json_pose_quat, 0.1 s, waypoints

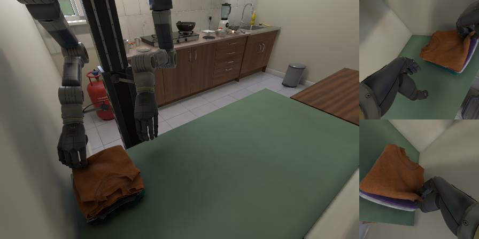R 343 -274 889, 12 -19 -98, 97 -19 16, 6, tips 15 38 124, 21 58 125, 4 58 125, -13 54 122, -28 56 109. L 385 -48 957, 0 0 -100, -87 49 0, 64, tips 15 -7 124, 21 -86 125, 4 -86 125, -13 -86 122, -27 -89 109. Base. Camera 838 -180 1354, -67 42 -61, 54 84 -2
{"right": {"position": [0.343, -0.274, 0.889], "rotation": [0.111, 0.772, 0.626, -0.012], "gripper": 0.006, "thumb": [0.015, 0.038, 0.124], "index": [0.021, 0.058, 0.125], "middle": [0.004, 0.058, 0.125], "ring": [-0.013, 0.054, 0.122], "little": [-0.028, 0.056, 0.109]}, "left": {"position": [0.385, -0.048, 0.957], "rotation": [0.000, 0.507, -0.862, 0.000], "gripper": 0.064, "thumb": [0.015, -0.007, 0.124], "index": [0.021, -0.086, 0.125], "middle": [0.004, -0.086, 0.125], "ring": [-0.013, -0.086, 0.122], "little": [-0.027, -0.089, 0.109]}, "base": [0.000, 0.000, 0.000]}

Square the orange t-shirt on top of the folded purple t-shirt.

{"right": {"position": [0.341, -0.277, 0.890], "rotation": [0.110, 0.776, 0.621, -0.013], "gripper": 0.000, "thumb": [0.015, 0.042, 0.123], "index": [0.021, 0.057, 0.124], "middle": [0.004, 0.056, 0.124], "ring": [-0.013, 0.053, 0.122]}, "left": {"position": [0.385, -0.047, 0.957], "thumb": [0.015, -0.009, 0.125], "ring": [-0.013, -0.087, 0.122], "little": [-0.027, -0.088, 0.109]}, "base": [0.000, -0.001, 0.000]}
